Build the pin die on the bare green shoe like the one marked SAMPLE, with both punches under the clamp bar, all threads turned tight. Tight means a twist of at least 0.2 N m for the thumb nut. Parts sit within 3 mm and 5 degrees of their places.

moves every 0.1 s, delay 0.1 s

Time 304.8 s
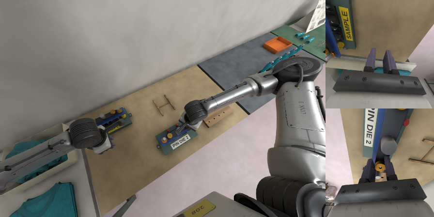C562 R534644299500600500426500567026e609568316 L440631274500600500551500414021e376579224 E476562

R499500504500558500500e503505499
R500500504500558500500e504507498
R500500503500554500500e505506498
R500500502500534500500
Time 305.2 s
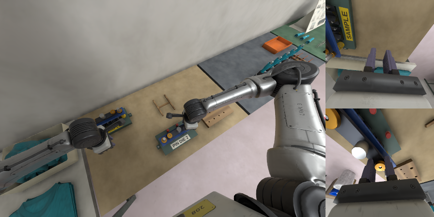C562 R534644301500600500504500600026e610571316 L440630274500600500551500414021e376579224 E476562

R500500501500512500500
hold
hold
R500500501500500500510
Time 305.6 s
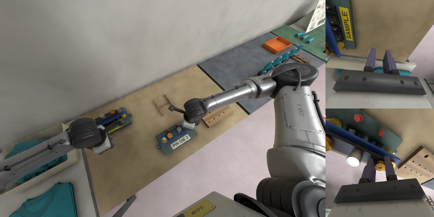C562 R534644301500600500533500594026e610572315 L440630274500600500551500414021e376579224 E476562

R500500501500500500508
hold
hold
R500500500
hold
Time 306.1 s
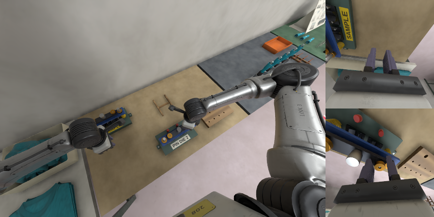C562 R534644301500600500533500594034e610572315 L440630274500600500551500414021e376579223 E476562

R500500499500496500500
R499500498500476500500
R498500497500454500500
R499500497500445500500e495492503
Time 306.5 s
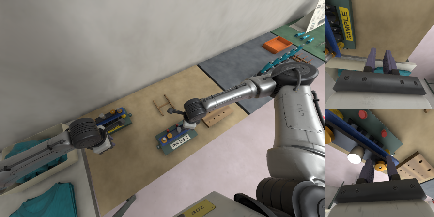C562 R534644301500600500509500600034e610572315 L440630274500600500551500414021e376579223 E476562

R501500497500443500500
R502499497500443500500
R503500497500442500500e499491501
R503500498500442500500
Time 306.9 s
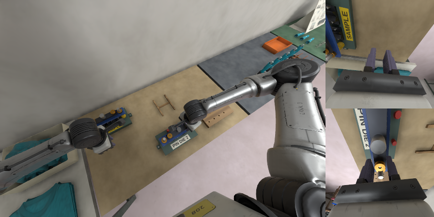C562 R534644299500600500430500571034e609569316 L440631274500600500551500414021e376579223 E476562

R502500499500447500500
R502500499500467500500
R501500499500488500500
hold
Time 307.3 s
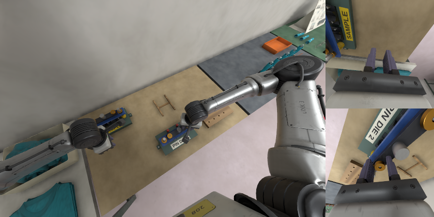C562 R535645299500600500401500517034e608567316 L440631274500600500551500414021e376580223 E476562

hold
R500500500500501500467
R500500500
hold
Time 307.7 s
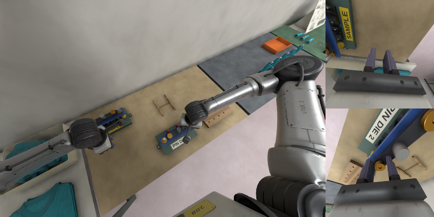C562 R535645299500600500401500517034e608567316 L440631274500600500551500414021e376580223 E476562

hold
hold
hold
R499500500500504500500
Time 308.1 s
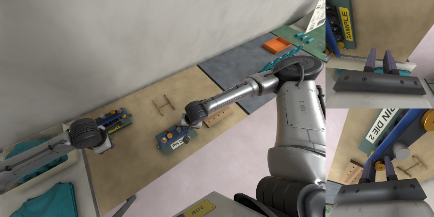C562 R535644299500600500401500517026e608567316 L440631274500600500551500414021e376580223 E476562

R499500501500524500500e501501499
R498500502500546500500
R498500502500555500500
R498500502500558500500e501508499
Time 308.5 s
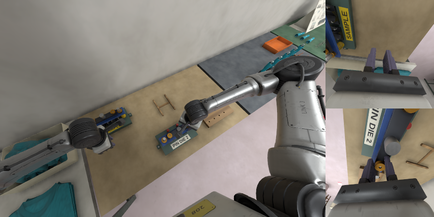C562 R535643299500600500419500559026e609567316 L440630274500600500551500414021e376579224 E476562

R498500503500559500500
R499500504500559500500
R499500504500558500500e505507498
R500500504501554500500e503503499
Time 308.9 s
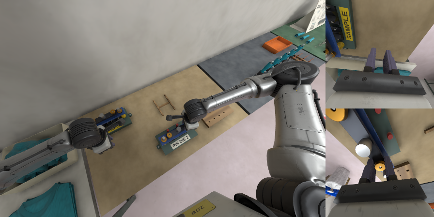C562 R534644300500600499493501600026e610571316 L440630274500600500551500414021e376579224 E476562

R500500502501534500500
R500500501500513500500
hold
hold
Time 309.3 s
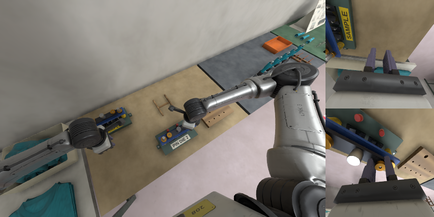C562 R534644301500600500532500595026e610572315 L440630274500600500551500414021e376579224 E476562

R500500501501501500510
R500500501501501500508
hold
hold
R500500500500498500500
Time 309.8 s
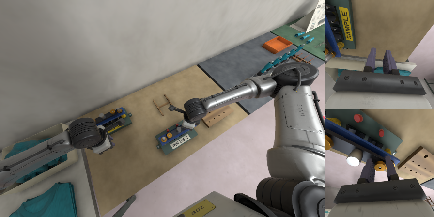C562 R534644301500600500533500594035e610572315 L440630274500600500551500414021e376579224 E476562

R499500498500481500500
R499500497500463500500
R499500497500456500500
R500500497500455500500e496493502
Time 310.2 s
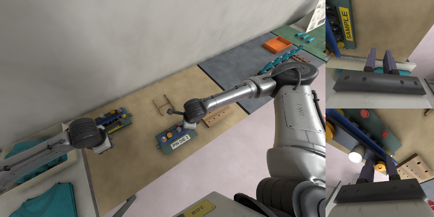C562 R534644301500600500505500600034e610571316 L440630274500600500551500414021e376579224 E476562

R501499497500455500500
R502499497500454500500
R502500498500455500500
R502500498500458500500e498493501
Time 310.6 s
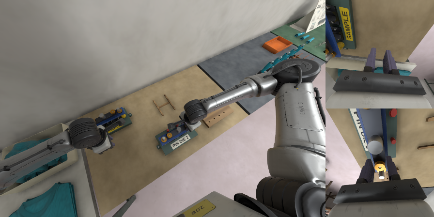C562 R534643299500600500440500580034e609569316 L440630274500600500551500414021e376579223 E476562

R501500499500474500500
R500500500500491500500
hold
hold
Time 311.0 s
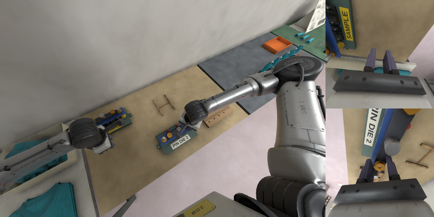C562 R535644299500600500414500550034e609567316 L440630274500600500551500414021e376579223 E476562

R500500500500500500467
hold
hold
hold
hold
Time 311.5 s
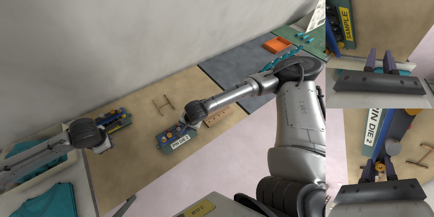C562 R535644299500600500413500550027e608567316 L440630274500600500551500414021e376579223 E476562

hold
R500500501500504500500
R499500501500520500500
R498500502500537500500
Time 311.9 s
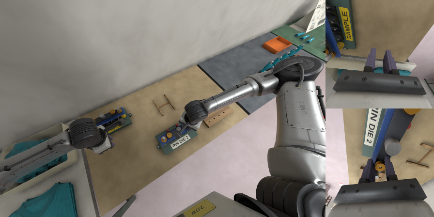C562 R535644299500600500416500555026e609567316 L440630274500600500551500414021e376579224 E476562

R498500503500544500500e499504500
R498500503500546500500
R499500503500547500500
R499500503500547500500
